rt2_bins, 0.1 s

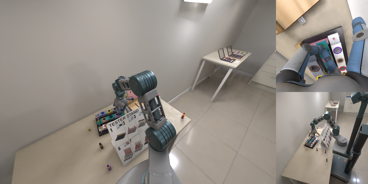R 581 4 97, 1 0 -100, -42 91 0, 0, tips 0 -6 157, 104 0 152, 0 9 158, -104 0 153. Base. Camera 13 126 759, 70 -33 -63, -43 -90 0

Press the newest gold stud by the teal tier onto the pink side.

0 128 128 133 128 128 128 255 128 126 129 130 128 127 128 130 129 127 128 127 128 128 128
